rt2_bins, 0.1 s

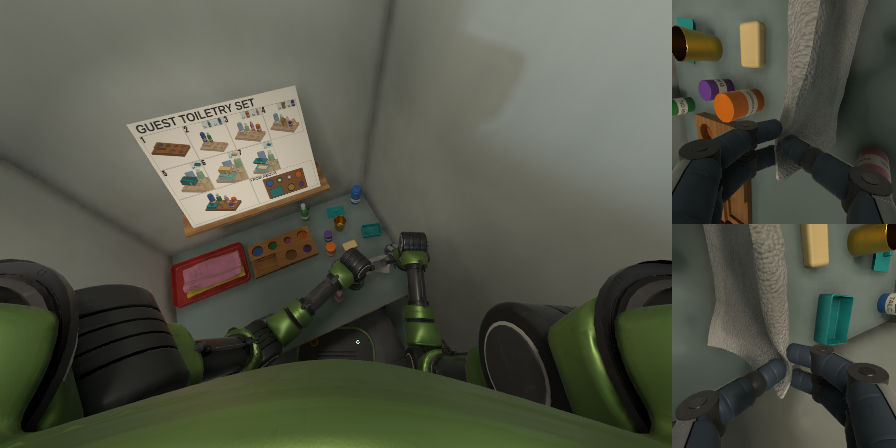R 454 -227 930, 49 18 -85, 80 29 52, 0, tips 0 -7 142, 12 10 145, -12 10 145. L 386 -41 930, 49 18 -85, -80 -29 -52, 0, tips 0 6 141, 12 -10 145, -12 -9 144. Base. Head 0 60. Camera 99 -1 1810, 50 0 -87, 0 -100 0

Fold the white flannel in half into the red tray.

0 124 133 133 130 122 121 255 128 128 128 128 128 128 128 127 128 129 134 132 129 122 121 255 128 128 128 128 128 128 128 128 128 128 128 128 128 128
